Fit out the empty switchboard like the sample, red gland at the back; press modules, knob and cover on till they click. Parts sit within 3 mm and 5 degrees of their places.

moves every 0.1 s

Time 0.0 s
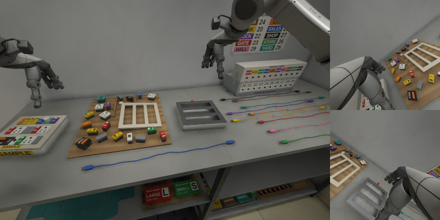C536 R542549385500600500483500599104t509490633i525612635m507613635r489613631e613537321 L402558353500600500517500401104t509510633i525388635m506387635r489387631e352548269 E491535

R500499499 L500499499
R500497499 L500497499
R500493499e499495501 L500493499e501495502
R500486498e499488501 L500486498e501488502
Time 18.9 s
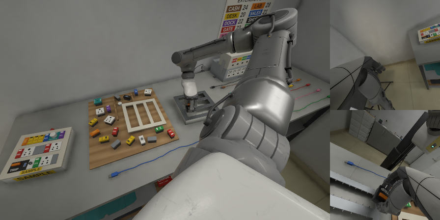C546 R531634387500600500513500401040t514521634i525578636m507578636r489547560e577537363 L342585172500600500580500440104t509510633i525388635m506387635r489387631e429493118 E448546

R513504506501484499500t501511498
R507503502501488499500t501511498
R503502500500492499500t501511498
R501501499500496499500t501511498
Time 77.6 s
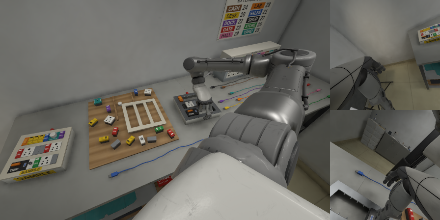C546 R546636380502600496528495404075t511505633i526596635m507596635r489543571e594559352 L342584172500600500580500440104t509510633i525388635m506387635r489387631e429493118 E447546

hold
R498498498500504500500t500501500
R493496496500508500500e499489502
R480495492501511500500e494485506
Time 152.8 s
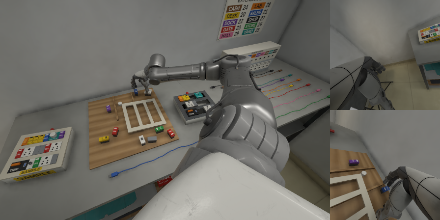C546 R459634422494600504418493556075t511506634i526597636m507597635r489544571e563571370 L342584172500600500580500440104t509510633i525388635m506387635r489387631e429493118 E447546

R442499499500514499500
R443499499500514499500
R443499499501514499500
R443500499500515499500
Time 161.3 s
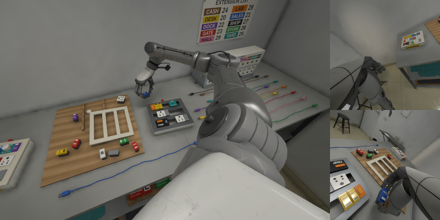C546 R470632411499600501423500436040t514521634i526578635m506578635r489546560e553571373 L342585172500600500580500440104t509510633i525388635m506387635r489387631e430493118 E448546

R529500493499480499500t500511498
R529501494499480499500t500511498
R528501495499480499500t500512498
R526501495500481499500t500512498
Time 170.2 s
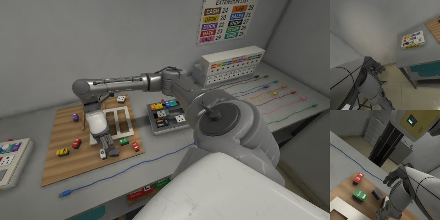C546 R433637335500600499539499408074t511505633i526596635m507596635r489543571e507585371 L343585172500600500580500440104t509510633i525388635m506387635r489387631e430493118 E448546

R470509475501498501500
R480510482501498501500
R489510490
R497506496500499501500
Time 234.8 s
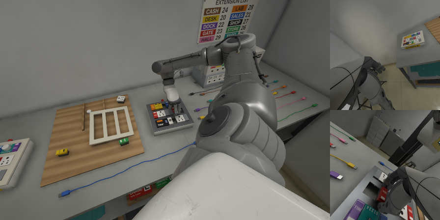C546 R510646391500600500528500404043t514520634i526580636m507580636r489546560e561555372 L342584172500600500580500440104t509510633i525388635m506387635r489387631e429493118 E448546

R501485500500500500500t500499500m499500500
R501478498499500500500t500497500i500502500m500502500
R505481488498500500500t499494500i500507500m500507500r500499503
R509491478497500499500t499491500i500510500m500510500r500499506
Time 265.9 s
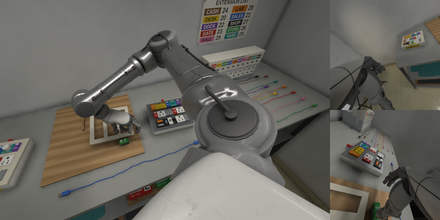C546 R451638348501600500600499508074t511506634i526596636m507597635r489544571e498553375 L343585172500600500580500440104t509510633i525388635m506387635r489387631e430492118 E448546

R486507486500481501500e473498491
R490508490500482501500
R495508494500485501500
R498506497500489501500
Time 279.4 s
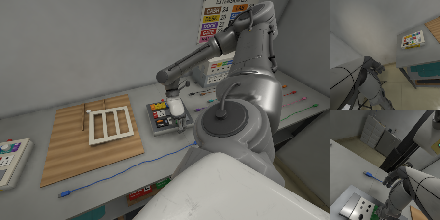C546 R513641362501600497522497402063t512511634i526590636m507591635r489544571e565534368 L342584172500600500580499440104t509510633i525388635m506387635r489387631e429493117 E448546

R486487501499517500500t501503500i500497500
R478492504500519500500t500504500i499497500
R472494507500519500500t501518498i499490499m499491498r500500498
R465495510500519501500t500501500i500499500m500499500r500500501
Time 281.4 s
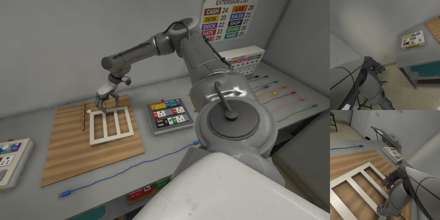C546 R421636387499600498414498448055t513515634i526586636m507587635r489544571e514545378 L343585172500600500580500440104t509510633i525388635m506387635r489387631e430492118 E448546

R447504514502518501500e452505492
R450505514501519500500e452505489
R452505513501519500500
R457507512502519500500
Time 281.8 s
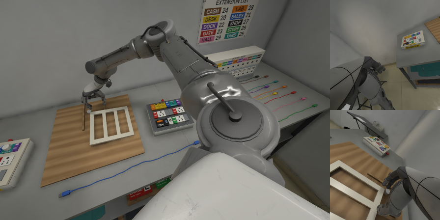C546 R400638393499600498404499472055t513515634i526586636m507587635r489544571e495547374 L343585172500600500580500440104t509510633i525388635m506387635r489387631e430492118 E448546

R462508510502520500500
R469509509502520500500
R475509507502519500500
R483509505502517500500e467493481
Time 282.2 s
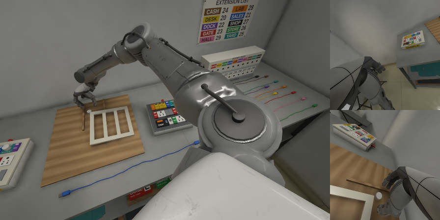C546 R386642396500600499400500499055t513515634i526586636m507587635r489544571e480547367 L343585172500600500580500440104t509510633i525388635m506387635r489387631e431492118 E448546

R490508503501515501500
R496506503501511500500
R500504502501508500500
hold
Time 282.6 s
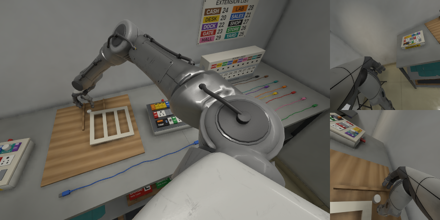C546 R383645397500600499401500517055t513515634i526586636m507587635r489544571e472544362 L343585172500600500580500440104t509510633i525388635m506387635r489387631e431492118 E448546

hold
hold
R501499499
hold
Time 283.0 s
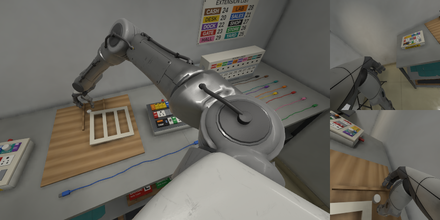C546 R382645397500600500402500518055t513515634i526586636m507587635r489544571e471543362 L343585172500600500580500440104t509510633i525388635m506387635r489387631e431492118 E448546

R501504499t501505500i500496500m500497500
R502513498t501508500i500493500m500493500
R502520497t502511500i500490500m500490500
R502521498t502511500i500489500m500489500
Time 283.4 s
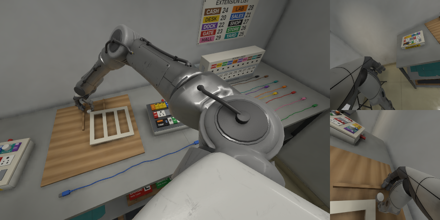C546 R382651397500600500402500517037t514525634i526577636m507578635r489544571e470547361 L343585172500600500580500440104t509510633i525388635m506387635r489387631e431492118 E448546

R501517499501500500500t501509500i500494500m500490500
R502512499t500503500i500494500m500495500
R503509499i500499500m500499500
Rt500503499i500497500m500498499r500500499
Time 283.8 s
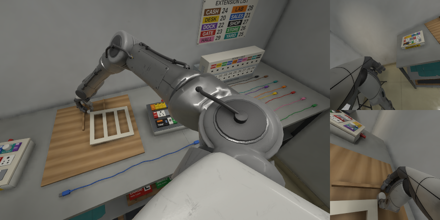C546 R381653398498600501402498518025t515530634i526571635m507571635r489544571e469551361 L343585172500600500580500440104t509510633i525388635m506387635r489387631e430493119 E448546

Rt501508498i499495499m500496499r500500497
Rt501511497i499494499m500495498r500500497
Rt500508498i499494499m500496499r500500497
Rt500504499r500500497
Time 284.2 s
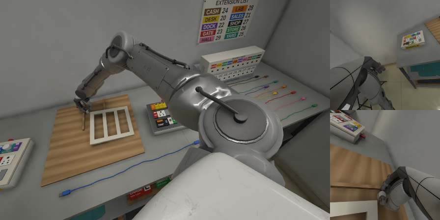C546 R381653397498600501402498518014t517538632i525569635m507568634r489544568e469551361 L343585172500600500580500440104t509510633i525388635m506387635r489387631e430493119 E448546

Rt499501500i500496500m500498500r500500497
Rt499502499i500495499m500498499r500500497
Rt499503499m500497499r500501497
R505504499t499501500i500496499m500499499r500501497
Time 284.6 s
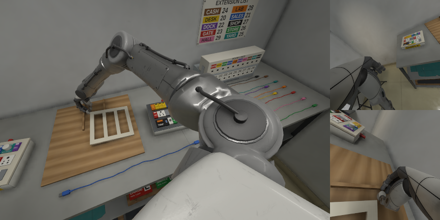C546 R381653397499600501402498518012t517539632i525567634m507568634r489544564e469551361 L343585172500600500580500440104t509510633i525388635m506387635r489387631e430493119 E448546

R503495499500500499500t499500500r500501497
R500486500t499498501i500499500m500499500r500501498
R499480500500500499500t499500500i499499500m500498500r500501500
R502480499t499493502i500504501m500502501r500499506
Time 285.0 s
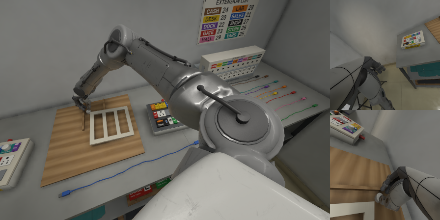C546 R381649397499600501402499518012t517538632i525566634m507567634r489546562e469547361 L343584172500600500580500440104t509510633i525388635m506387635r489387631e431492118 E448546

R505485499t499494502
R506492499r500499506
R504496500r500499505
hold
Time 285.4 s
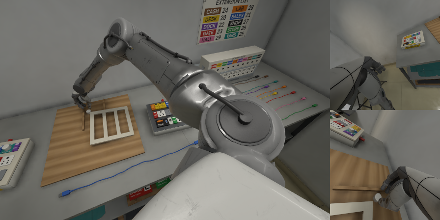C546 R382645397500600501402500518021t515532634i525570635m507569635r489544570e470543361 L343584172500600500580500440104t509510633i525388635m506387635r489387631e431492118 E448546

R502499500
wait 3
R502499500
hold
R502499500
hold
hold
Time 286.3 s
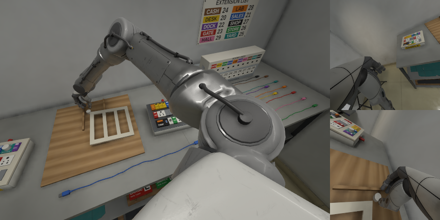C546 R383645397500600501402500518021t515532634i525570635m507569635r489543571e470542361 L343585172500600500580500440104t509510633i525388635m506387635r489387631e431492118 E448546

hold
Re506507504
Re512511508
Re515516511
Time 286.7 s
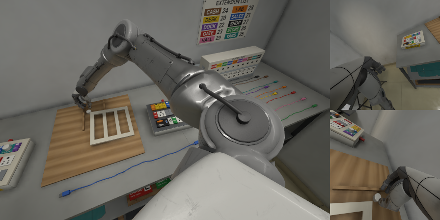C546 R383645397500600501402500518021t515532634i525570635m507569635r489543571e473544363 L343585172500600500580500440104t509510633i525388635m506387635r489387631e431493118 E448546

Re517520512
Re519523511 Le497503500
R502499499e519527511
Re518529509
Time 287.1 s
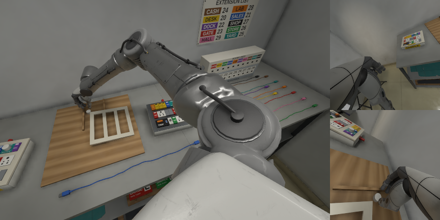C546 R382645397501600501402500518021t515532634i525570635m507569635r489543571e480551367 L343585172500600500580500440104t509510633i525388635m506387635r489387631e431492118 E448546

Re517532507
Re516533504
Re512535502
Re510535499
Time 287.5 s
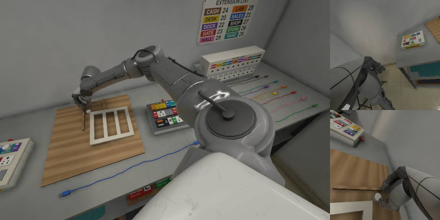C546 R383645397501600501402500518021t515532634i525570635m507569635r489543571e487564370 L343585172500600500580500440104t509510633i525388635m506387635r489387631e430492118 E448546

Re504526498
R501499500
hold
hold
hold
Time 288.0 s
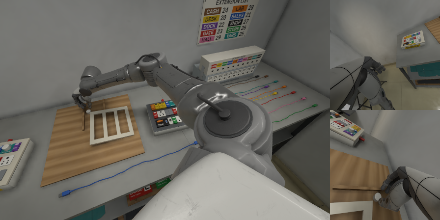C546 R383645397500600501402500518021t515532634i525570635m507569635r489543571e489570370 L343584172500600500580500440104t509510633i525388635m506387635r489387631e431492118 E448546

R502499499500503500500t499496499i500504500m500504500
R502499499500507500500t499493499i500507500m500508500
R501499499500512500500t498490500i500510500m500510500
R501498500500515501500t498489500i500510500m500511500
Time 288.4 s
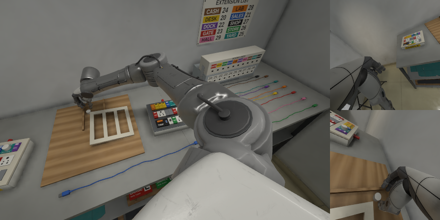C546 R383645397501600501404500529039t514524634i525578635m507578635r489543571e490570370 L343584172500600500580500440104t509510633i525388635m506387635r489387631e431492118 E448546

R501499500500517501500t498490500i500510500m500510500
R502500500500519500500
R501500499500520500500
R501499499500520500500
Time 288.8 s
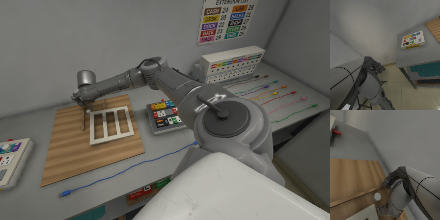C546 R383645397500600500416500554055t513516634i525586635m507587635r489543571e490574369 L343584172500600500580500440104t509510633i525388635m506387635r489387631e430492118 E448546

R501499500500519500500
R501500500500519500500
R501500500501519500500
R501499500501519500500e488504493
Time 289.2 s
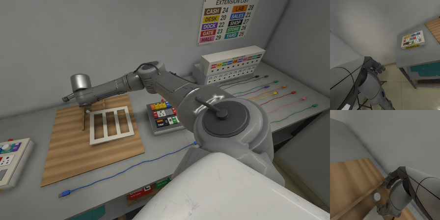C546 R383645397500600501433500574055t513515634i525586635m507587635r489543571e488577367 L343585172500600500580500440104t509510633i525388635m506387635r489387631e431492118 E448546

R501499499500519500500
R502499500500519500500
R502500499500519500500
R501499500501519500500
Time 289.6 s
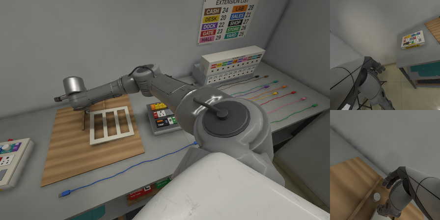C546 R383645397500600500456500590055t513515634i525586635m507587635r489543571e483578365 L343585172500600500580500440104t509510633i525388635m506387635r489387631e431492118 E448546

R501499500501519500500
R501499499500519500500
R502499499500519500500e480501488
R502499500500519500500
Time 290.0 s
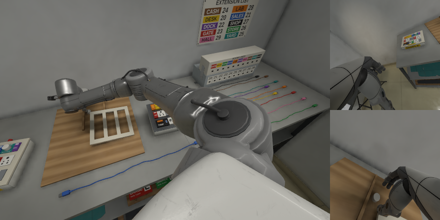C546 R383645397500600500482500598055t513515634i525586635m507587635r489543571e477580361 L343585172500600500580500440104t509510633i525388635m506387635r489387631e431492118 E448546

R501499500500517500500
R501499500500515500500
R501499500501511500500
R502499500501508499500
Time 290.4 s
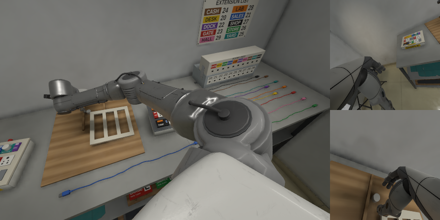C546 R383645397500600501501499600055t513515634i525586635m507587635r489543571e471581356 L343585172500600500580500440104t509510633i525388635m506387635r489387631e431492118 E448546

R502499500
R501499500500501500500
hold
R502499500
R502501500t500503500i500498500m500499500
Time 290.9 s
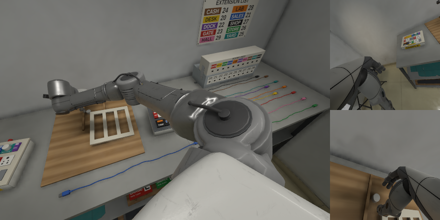C546 R383645397500600501503499600055t513515634i525586635m507587635r489543571e470581355 L343585172500600500580500440104t509510633i525388635m506387635r489387631e431492118 E448546

R500509500t501506500i500495500m500495500
R498517501499500500500t501509500i500492500m500492500
R498521500t502510500i500490500m500490500
R499519500t502510500i500489500m500489500
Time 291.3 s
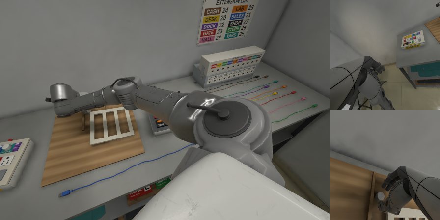C546 R382652397501600500504500600035t515526634i526576635m507577635r489543571e467583352 L343585172500600500580500440104t509510633i525388635m506387635r489387631e431492118 E448546

R501513500t500499500i500499500m500500501
R501507500t500504499i500498499m500498499r500500499
Rt500500501i500498500m500498500r499500500
Rt500503500m500495500r500500501
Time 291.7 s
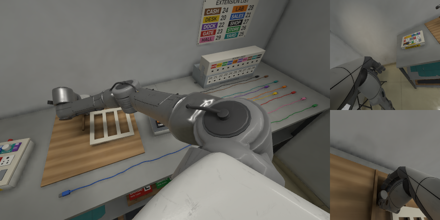C546 R381655397500600500503500600028t515528634i526572635m507573635r489543571e466586350 L343585172500600500580500440104t509510633i525388635m506387635r489387631e431492118 E448546

R502499500t500503501i500497501m500496501r500500501
Rt500503500i500499500m500499500
Rt501508498i500497499m500497498r500500498
Rt500501500i500499500m500499500r500500499
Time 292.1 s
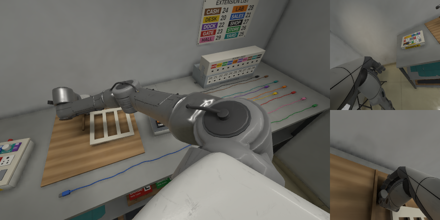C546 R381655397500600500503500600021t516533634i526570635m507570635r489543571e466586350 L343585172500600500580500440104t509510633i525388635m506387635r489387631e431492118 E448546

hold
Rt500504499i500498499m500498499
R502497500t501510497i499496498m500496498r500500497
R502489500t500507498i499497499m500497499
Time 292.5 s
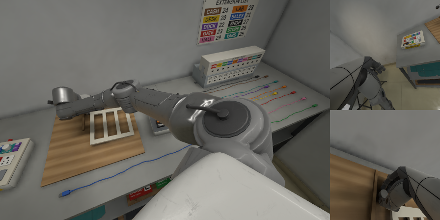C546 R381655397500600500503500600019t516534634i525569635m507569635r489543569e466586350 L343585172500600500580500440104t509510633i525388635m506387635r489387631e431492118 E448546

R502478500t500507498m500497499r500500497e502487508
R503465500t500508498i500495499m500496499r500500497
R507457501500498500500t500508498m500495498r500500497
R525463502499496500500t500509498r500501497
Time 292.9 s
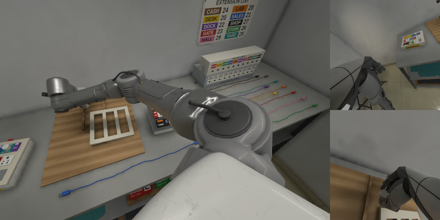C546 R382643397500600500502500600019t516534634i526569635m507569635r489543565e470579356 L343584172500600500580500440104t509510633i525388635m506387635r489387631e431492118 E448546

R544474503499495500500t500509498r500501497
R557485505499495500500t500508498m500496499r500501497e559492535
R559490505499496500500t500507498i499497499m500497499e559492529
R559493505499496500500t500505499i499498500m500498500r500501498e558491524
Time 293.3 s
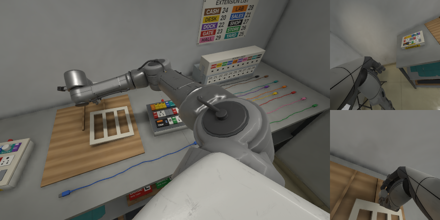C546 R404635399499600500495500600019t516534634i526569635m507569635r489545562e492575370 L343584172500600500580500440104t509510633i525388635m506387635r489387631e430492118 E447546

R559495504499497499500t500504499r500502499
R559495504499497499500t500504499r500501500
R559497504499497499500t499503499i500498499m500498499r500500502
R559498505499497500500t499502500i500499500m500499500r500499503
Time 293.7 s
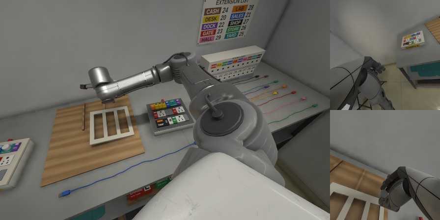C546 R427633401500600500491500600020t516533634i526569635m507569635r489546562e517572376 L343584172500600500580500440104t509510633i525388635m506387635r489387631e430493118 E448546

R559498505499497500500t499501500r500499503
R560498505t499502500r500499503e555482501
R558498504500498499500t500502499r500499503e553478498
R558499504500497499500t500501499i500500499e552475495
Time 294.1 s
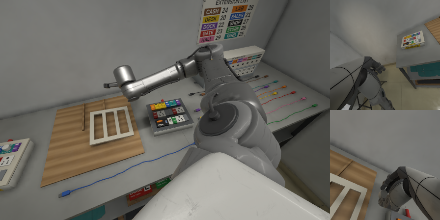C546 R448633402500600500488499599021t516532634i526569636m507570636r489544566e540565377 L342585172500600500580500440104t509510633i525388635m506387635r489387631e430493118 E448546

R558500504499497500500t500501500r500500502
R558500504499497500500m500500499
R558500504499497500500t500505499i500498500m499498499r500500501
R558502504500497500500t500508498i499497500m499497499r500500498
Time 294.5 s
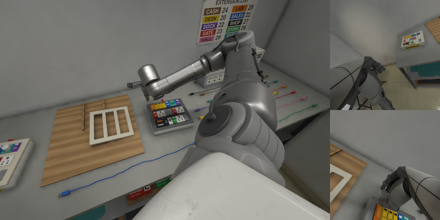C546 R474633405500600500483500598020t516533634i526570635m507570635r489544568e561554373 L342584172500600500580500440104t509510633i525388635m506387635r489387631e430493118 E448546

R558502504500497500500t500506498r500500497
R558503503500497500500t500505499m500497499
R556503503499497500500t499503499m500498499r500501498
R551505503499496499500t499502500i500498500m500499500r500501500
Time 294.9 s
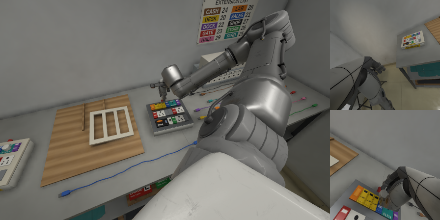C546 R497635406500600500478500598020t516533634i525569635m506569635r489545564e576539364 L342584172500600500580500440104t509510633i525388635m506387635r489387631e429493118 E448546

R545506503500496500500t499502500i500499500r500500501
R532508502500496500500t499502500r500499502
R520508501500497500500t499502500r500499502
R509505500t499501500m501500500r500499502
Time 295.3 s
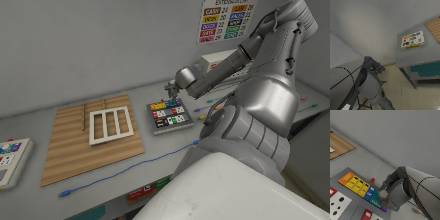C546 R508638407500600500473500596021t515532635i525569636m506569635r489544566e580532360 L342584172500600500580500440104t509510633i525388635m506387635r489387631e429493118 E448546

Rr500500502
Rt499502499
Rt500502499r500500501
Rr500500501
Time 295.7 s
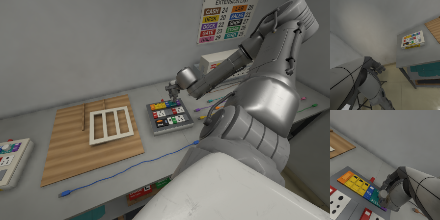C546 R509638407500600500473500596021t515532634i525569636m507570636r489544568e581531359 L342584172500600500580500440104t509510633i525388635m506387635r489387631e429493118 E448546

Rt500501500
R500499500r500500501
Ri500500499
hold
